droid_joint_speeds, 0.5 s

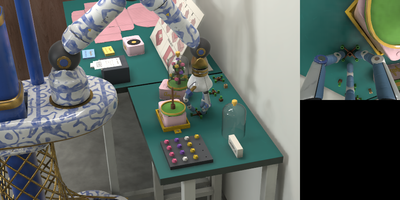R joints 6 41 -3 101 4 38 -121, 527 -67 25, -1 1 -100, -33 95 1, 31, tips 0 -23 147, 20 12 147, -20 12 147. Torso joints 523. Base. Camera 88 -1597 1053, 14 84 -53, 98 -19 -5

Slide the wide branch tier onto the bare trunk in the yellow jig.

[0.01, 0.03, 0.01, 0.00, 0.00, -0.03, 0.00, 0.82, 0.000, 0.009, 0.000, -0.006, -0.003, 0.000, 0.006, -0.005, 0.000, 0.000, 0.000, 0.000, 0.000]
